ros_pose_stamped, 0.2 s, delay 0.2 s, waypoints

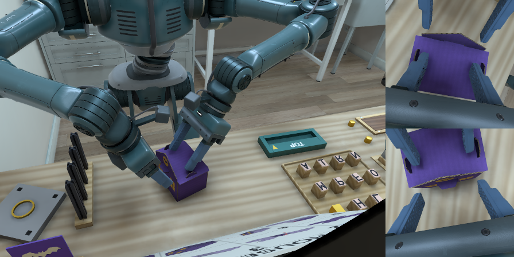R 496 -57 82, -14 43 -89, 96 28 -1, 80. L 478 5 89, 16 -55 -82, -96 -29 1, 61. Base. Camera 886 -95 515, -74 22 -64, 27 96 2
right_pose: {position: {x: 0.4955, y: -0.0572, z: 0.0817}, orientation: {x: -0.582, y: -0.779, z: -0.136, w: 0.189}}
right_gripper: {position: 0.0799}
left_pose: {position: {x: 0.4779, y: 0.0050, z: 0.0889}, orientation: {x: 0.766, y: -0.568, z: 0.239, w: 0.181}}
left_gripper: {position: 0.0613}
base: {forward: 0.0000, left: 0.0000, turn_left: 0.000}

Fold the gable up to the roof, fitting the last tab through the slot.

right_pose: {position: {x: 0.4973, y: -0.0714, z: 0.1067}, orientation: {x: -0.582, y: -0.778, z: -0.138, w: 0.191}}
right_gripper: {position: 0.0900}
left_pose: {position: {x: 0.4721, y: 0.0169, z: 0.1165}, orientation: {x: 0.766, y: -0.567, z: 0.239, w: 0.183}}
left_gripper: {position: 0.0903}
base: {forward: 0.0001, left: 0.0000, turn_left: 0.000}
